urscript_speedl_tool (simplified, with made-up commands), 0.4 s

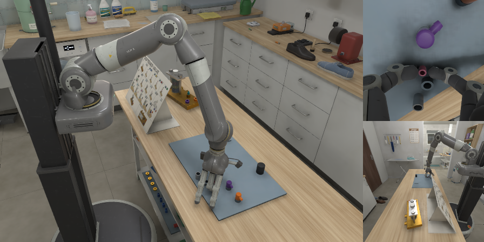R 136 924 881, 0 100 0, -39 0 -92, 17, tips 0 -22 158, 30 125 156, 0 19 160, -30 125 157. Base. Camera 936, 0 57 82, 100 0 0

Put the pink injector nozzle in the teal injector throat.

speedl(in_tool([0.000, 0.000, 0.000, 0.00, 0.00, 0.00]), a=5)
rq_move(255)
set_thumb([0.000, 0.002, -0.002])
set_index([0.000, 0.000, 0.003])
set_middle([0.000, -0.012, -0.004])
set_ring([0.000, 0.000, 0.000])
set_base([0.000, 0.000, 0.000])
